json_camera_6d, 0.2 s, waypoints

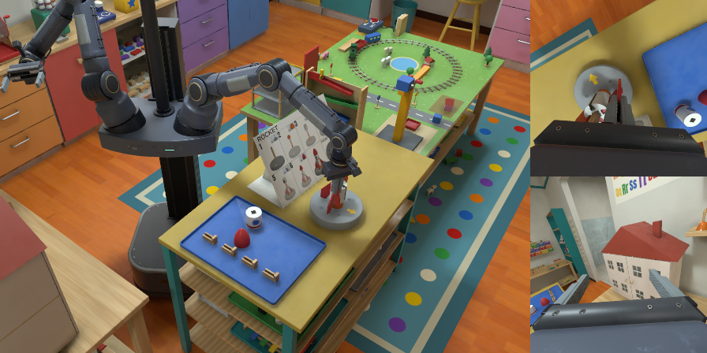R -863 -318 1746, 13 70 -70, -99 15 -4, 110. L 248 45 1717, -1 76 65, -92 24 -30, 5. Base. Camera 1328, 0 -76 -65
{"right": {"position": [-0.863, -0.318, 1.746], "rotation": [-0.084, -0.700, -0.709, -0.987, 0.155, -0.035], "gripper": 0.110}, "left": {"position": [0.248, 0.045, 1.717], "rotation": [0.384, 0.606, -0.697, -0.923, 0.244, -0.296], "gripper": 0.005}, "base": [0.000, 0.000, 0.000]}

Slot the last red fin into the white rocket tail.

{"right": {"position": [-0.863, -0.318, 1.746], "rotation": [-0.085, -0.700, -0.709, -0.987, 0.155, -0.035], "gripper": 0.110}, "left": {"position": [0.293, 0.035, 1.720], "rotation": [0.609, 0.519, -0.599, -0.793, 0.397, -0.462], "gripper": 0.000}, "base": [0.000, 0.000, 0.000]}
